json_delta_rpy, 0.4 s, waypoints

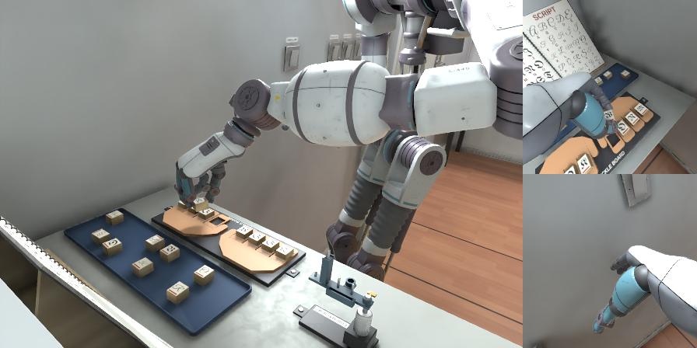R 335 -85 145, 82 -3 -58, -4 -100 0, 119, tips 21 -14 152, 30 130 154, 6 130 155. L 626 281 75, 1 -24 -97, -95 -30 6, 12, tips 21 -35 153, 24 -81 155, 9 -55 79. Base. Camera 684 1030 474, -23 -88 -41, -97 23 4

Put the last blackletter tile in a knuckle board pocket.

{"right": {"thumb": {"thumb_x": -0.1, "thumb_y": 0.1, "thumb_z": 0.0}, "index": {"index_x": 0.0, "index_y": -0.1, "index_z": 0.0}}, "left": {"position": {"x": -28.4, "y": 3.3, "z": -7.4}, "rotation": {"roll": 1.1, "pitch": 1.3, "yaw": 16.3}, "grip": 0.00, "thumb": {"thumb_x": 1.2, "thumb_y": -9.2, "thumb_z": -2.0}, "index": {"index_x": 1.2, "index_y": 9.6, "index_z": -2.2}, "middle": {"middle_x": 0.0, "middle_y": -0.8, "middle_z": -0.8}}}
